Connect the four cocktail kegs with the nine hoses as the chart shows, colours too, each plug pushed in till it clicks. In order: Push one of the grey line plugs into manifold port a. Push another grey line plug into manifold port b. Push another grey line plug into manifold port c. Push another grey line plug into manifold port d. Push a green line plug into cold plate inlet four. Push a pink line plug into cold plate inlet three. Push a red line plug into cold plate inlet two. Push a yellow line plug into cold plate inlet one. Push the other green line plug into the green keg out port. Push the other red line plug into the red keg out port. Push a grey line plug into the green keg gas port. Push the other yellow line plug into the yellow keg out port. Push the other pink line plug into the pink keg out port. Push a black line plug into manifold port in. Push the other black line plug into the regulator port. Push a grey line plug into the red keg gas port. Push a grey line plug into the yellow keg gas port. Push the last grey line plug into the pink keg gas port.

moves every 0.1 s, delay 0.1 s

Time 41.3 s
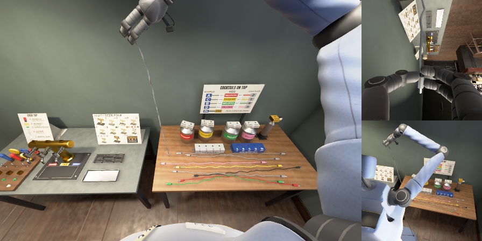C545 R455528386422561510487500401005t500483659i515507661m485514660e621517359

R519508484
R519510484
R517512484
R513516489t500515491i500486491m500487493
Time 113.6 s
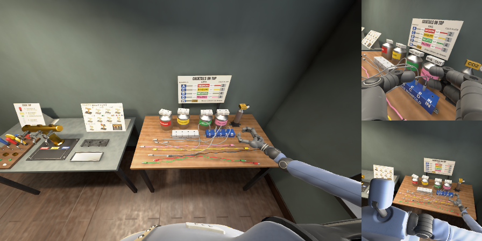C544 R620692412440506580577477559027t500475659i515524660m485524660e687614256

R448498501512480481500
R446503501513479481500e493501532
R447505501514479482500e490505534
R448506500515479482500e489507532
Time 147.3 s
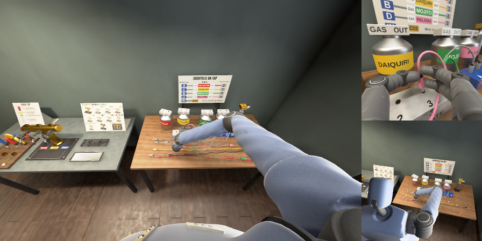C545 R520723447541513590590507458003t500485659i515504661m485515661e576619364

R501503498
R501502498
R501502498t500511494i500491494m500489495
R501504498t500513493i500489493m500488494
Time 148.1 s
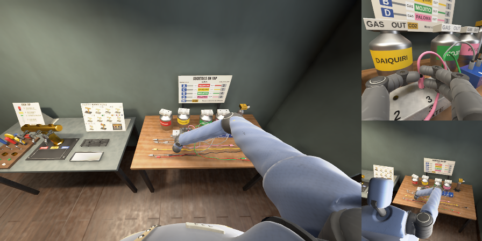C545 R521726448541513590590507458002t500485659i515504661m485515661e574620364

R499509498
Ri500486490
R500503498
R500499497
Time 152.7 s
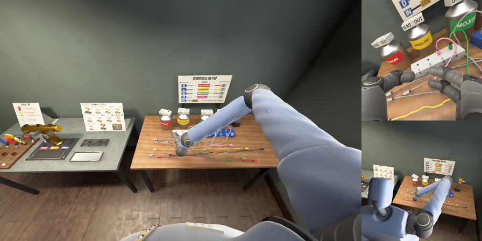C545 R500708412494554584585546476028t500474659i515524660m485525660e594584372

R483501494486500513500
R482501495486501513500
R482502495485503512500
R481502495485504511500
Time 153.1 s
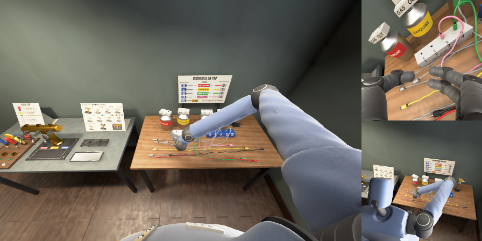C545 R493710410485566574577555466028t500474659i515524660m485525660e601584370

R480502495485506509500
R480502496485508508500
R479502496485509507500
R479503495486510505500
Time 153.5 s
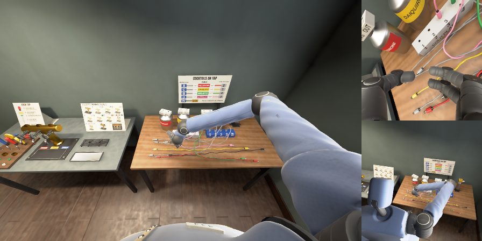C545 R485712407481578559564555447027t500474659i515524660m485525660e603591368

R478503493486511503500
R478503492486512501500
R477502491487513500500
R478504488488514499500
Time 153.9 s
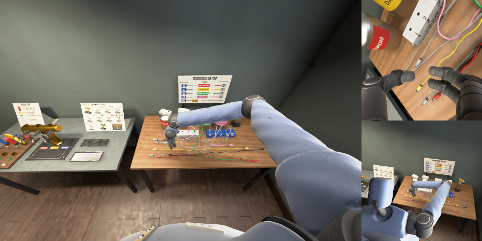C545 R476714404485588544551545427027t500474659i515524660m485524660e593597369

R478504485488514498500
R478503483488514498500
R478503480488514497500e458502504
R479505476488514497500e455489507
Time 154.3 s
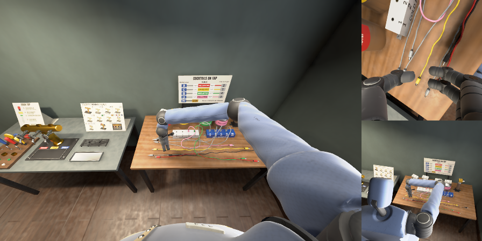C545 R466717397495596527532527409027t500474659i515524660m485524660e578602370

R479506474488514498500e457482508
R480510472488513498500e461484506
R484519476488513500500e470496501
R488528482489512501500e482514495
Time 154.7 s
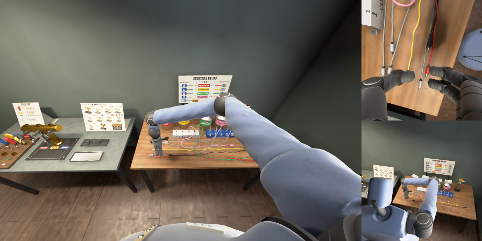C545 R458721385501599510513510401027t500474659i515524660m485525660e560596373

R494529490493508501500e492522493
R498524496496505502500e497519494
R499513499
hold
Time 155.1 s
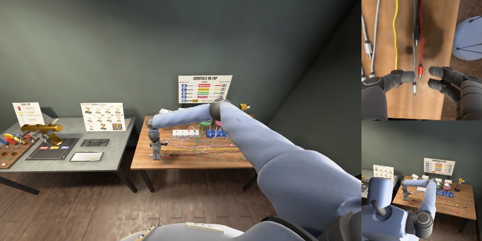C545 R456732382500600500502500400027t500474659i515524660m485524660e555603371

hold
hold
hold
R500510500
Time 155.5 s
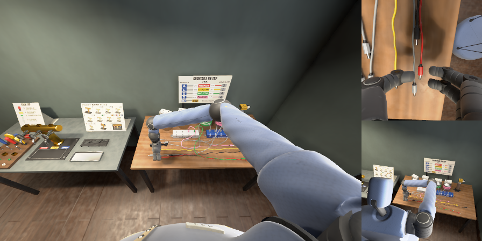C545 R456733382500600500501500400027t500474659i515524660m485524660e555604371

R501521500
R502525500
R501523500
R500519499
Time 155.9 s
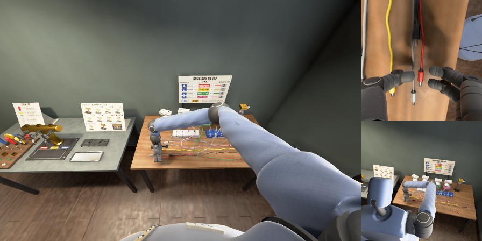C545 R457741382500600500501500400027t500474659i515524660m485524660e554608369

R500513499
R500506500
hold
Rt500498503
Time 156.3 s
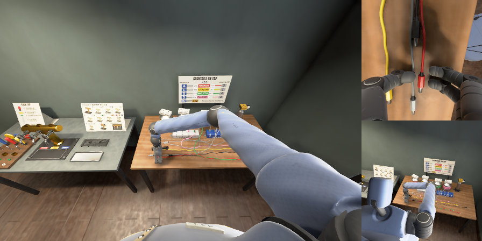C545 R457747383500600501501501400026t500476656i515524660m485524660e553611368

hold
Rt500497504
R500503498499500499500
Rt500496505
hold
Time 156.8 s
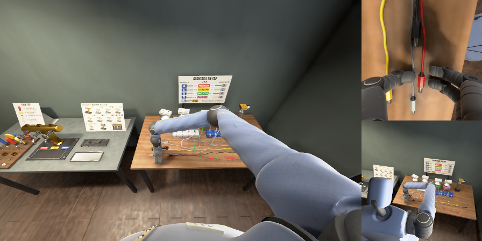C545 R457747383500600501501501400026t500476656i515524660m485524660e553611368

hold
R500503498t500501503i500495500m500495500
Rt500502502
Ri500495500m500495500
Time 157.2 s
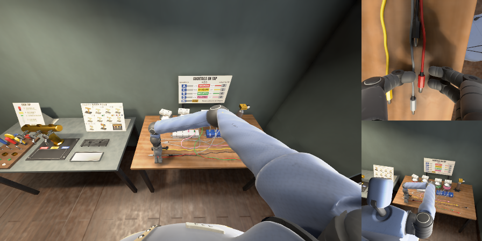C545 R457746383500600501501501400023t500477657i515522660m485523660e553611368

Rt500497502i500495500m500495500
Ri500495500m500495500
Ri500495500m500495500
Rt500497502i500495500m500495500
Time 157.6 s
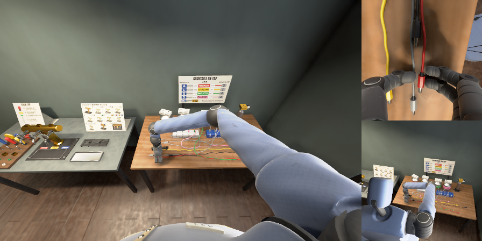C545 R457746383500600501501501400018t500477656i515517660m485517660e553611368

Ri500495500m500495500
Ri500495500m500495500
Ri500495500m500495500
Ri500495500m500495500
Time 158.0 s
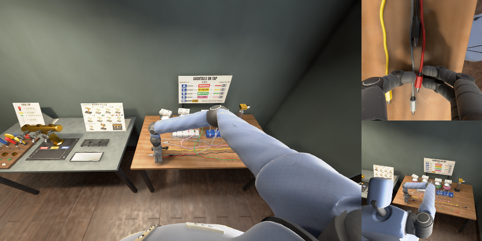C545 R457747383500600501501501400012t500477656i515511660m485511660e552611368

Ri500495500m500495500
Ri500495500m500501500
Rt500503502i500498499m500498499
Rt500510499i500494496m500493496
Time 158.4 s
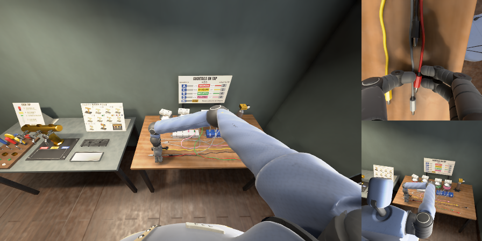C545 R457747383500600501501501400009t500476656i515507661m485508661e552611368

Rt500515496i500489493m500487493
R500500497t500517493i500487491m500485491
R500494497t500517493i500487492
R500488497t500517492i500487492m500485492
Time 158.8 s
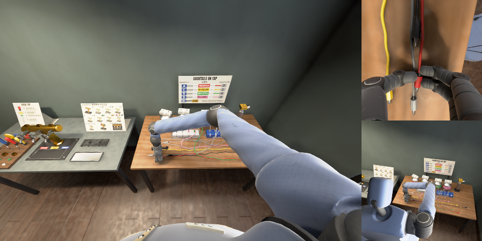C545 R457746383500600501501501400005t500479657i515505660m485508660e553611368

R500480498t500517492m500484492
R500481499t500517491i500487492
R499490499t500518491i500487492m500483491
hold
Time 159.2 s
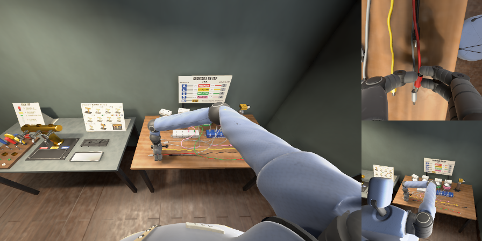C545 R457740382500600500501500400004t500480658i515504660m485508661e555608369

Rt500516492i500488493m500484492
hold
Rt500517491i500487492m500483491
hold
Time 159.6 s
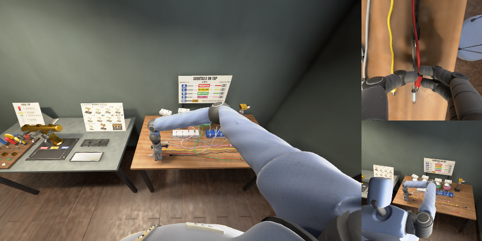C545 R457740382500600500501500400003t500480659i515503661m485508662e555608369

Rt500515492i500490493m500485492
R499499499
hold
hold
hold
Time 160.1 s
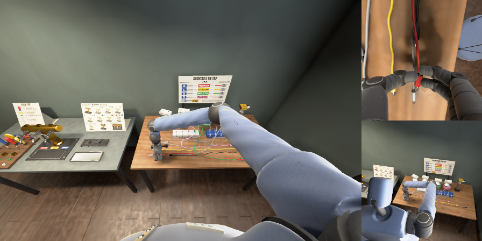C545 R457739382500600500501500400003t500480659i515503661m485508662e554608369

hold
hold
hold
hold
hold
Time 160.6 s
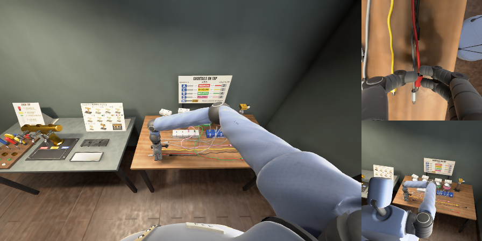C545 R457739382500600500501500400003t500480659i515503661m485508662e554608369

hold
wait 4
R499484499502496500500
R501468500504493499500
R508458504506489499500e509469511
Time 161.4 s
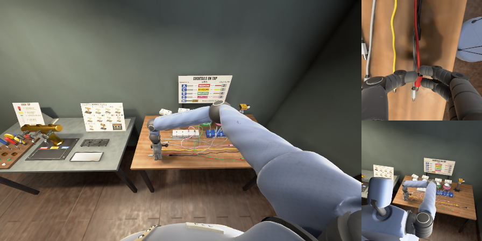C545 R457735382500600502505502400003t500480659i515503661m485508662e555606370

R515458508507486499500t500517490i500488492m500483490e517465511
R522463514508485500500t500519489i500487491m500482489e526467509
R526470515509484500500i500486491
R527473514510485501500
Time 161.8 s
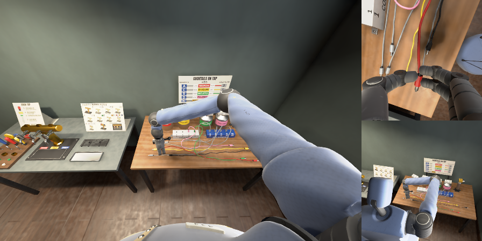C545 R465719388499599514526514404003t500480659i515503661m485508662e563592375

R526474511510485502500t500516491i500489492m500484491
R524476509510485503500t500515492i500490493m500485492
R522476508511485503500t500516491i500489492m500484491
R520477506511486503500
